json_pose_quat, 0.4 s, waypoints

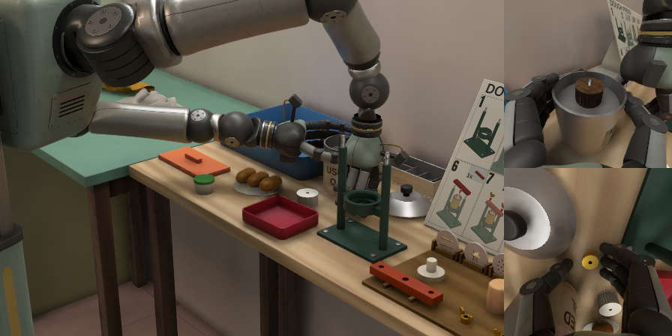R 472 -483 869, -7 1 -100, -100 4 7, 42, tips 0 -32 144, 23 26 146, 0 27 147, -23 25 147. L 554 -396 944, 41 -90 -13, -91 -41 -1, 102, tips 0 62 145, 23 -51 147, 0 -57 146, -23 -57 146. Base. Camera -898 -1193 1584, 75 54 -38, 57 -82 -2
{"right": {"position": [0.472, -0.483, 0.869], "rotation": [0.022, 0.693, -0.720, -0.025], "gripper": 0.042, "thumb": [0.000, -0.032, 0.144], "index": [0.023, 0.026, 0.146], "middle": [0.000, 0.027, 0.147], "ring": [-0.023, 0.025, 0.147]}, "left": {"position": [0.554, -0.396, 0.944], "rotation": [0.355, 0.629, -0.410, 0.558], "gripper": 0.102, "thumb": [0.000, 0.062, 0.145], "index": [0.023, -0.051, 0.147], "middle": [0.000, -0.057, 0.146], "ring": [-0.023, -0.057, 0.146]}, "base": [0.000, 0.000, 0.000]}

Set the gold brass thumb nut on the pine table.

{"right": {"position": [0.473, -0.483, 0.875], "rotation": [0.024, 0.693, -0.720, -0.027], "gripper": 0.043, "thumb": [0.000, -0.034, 0.146], "ring": [-0.023, 0.026, 0.147]}, "left": {"position": [0.554, -0.396, 0.943], "rotation": [0.355, 0.629, -0.410, 0.557], "gripper": 0.086, "thumb": [0.000, 0.057, 0.146], "middle": [0.000, -0.052, 0.147], "ring": [-0.023, -0.052, 0.147]}, "base": [0.000, 0.000, 0.001]}
